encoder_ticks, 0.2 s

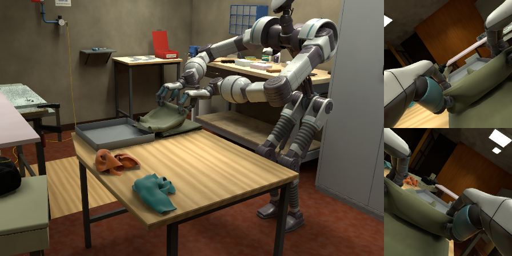R joints 62 69 -58 116 -7 -36 82, 743 -325 833, 53 7 -84, 84 11 54, 0, tips 23 53 150, 30 74 154, 5 72 153. L joints 93 18 -96 107 -7 -91 97, 726 -134 832, 53 0 -85, -85 -2 -53, 1, tips 23 -49 152, 32 -70 155, 6 -71 154. Torso joints 420. Base. Camera 1772 1498 1372, -53 -79 -31, -83 55 3
2751,2837,1388,3366,1963,1643,2982,0,23,53,150,30,74,154,5,72,153,3106,2249,955,3268,1974,1011,3147,1,23,-49,152,32,-70,155,6,-71,154,420,0,0,2048

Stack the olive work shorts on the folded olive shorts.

2692,2843,1415,3376,1867,1647,3052,0,25,74,140,29,53,146,6,64,150,3093,2244,932,3276,1930,991,3165,0,25,-77,140,29,-49,146,6,-61,150,420,0,0,2048
